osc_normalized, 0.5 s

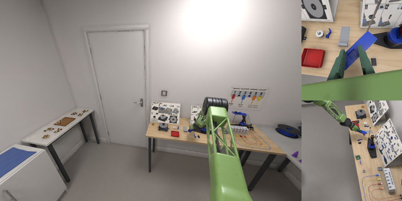R 1160 -87 112, 68 10 -73, 28 -95 13, 34. Base. Camera 31 211 970, 89 16 -42, 18 -98 0

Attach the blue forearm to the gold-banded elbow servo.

[0.076, -0.227, 0.515, 0.030, 0.092, -0.525, 0.99, 0.000, 0.000, 0.000]
